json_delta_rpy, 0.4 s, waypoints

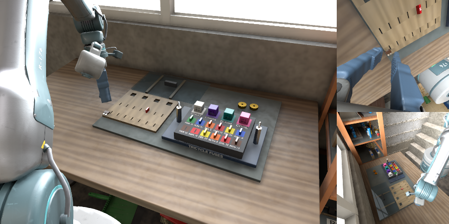R 524 271 75, -21 -20 -96, -66 -70 29, 26. Base. Camera -29 -254 559, 71 37 -60, 44 -90 -4

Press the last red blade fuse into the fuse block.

{"arm": {"position": {"x": 2.2, "y": -1.5, "z": -11.0}, "rotation": {"roll": -2.7, "pitch": 2.3, "yaw": 25.6}}, "base": {"forward": 0.1, "left": -0.1, "turn_left": 0.0}}
